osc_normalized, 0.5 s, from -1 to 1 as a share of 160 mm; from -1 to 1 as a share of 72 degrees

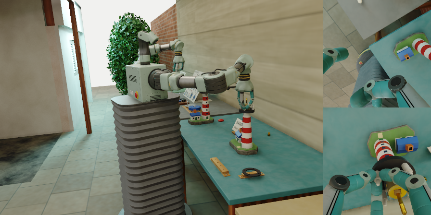R 408 -463 277, 4 3 -100, 87 49 5, 6, tips 0 -10 147, 10 6 146, -9 5 147. L 474 400 387, -1 0 -100, 96 -28 -1, 77, tips 0 -27 105, 49 -28 147, -49 -28 146. Base. Camera -572 -1572 643, 39 89 -23, 91 -41 -7

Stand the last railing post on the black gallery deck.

[-0.001, -0.001, -0.006, 0.000, 0.000, 0.000, 1.00, 0.000, -0.013, 0.012, 0.019, 0.007, 0.010, -0.016, 0.016, 0.011, 0.000, 0.000, 0.000, 0.000, 0.000, 0.000, -0.07, 0.000, 0.008, -0.018, 0.000, 0.000, 0.000, 0.000, 0.000, 0.000, 0.000, 0.000, 0.000]
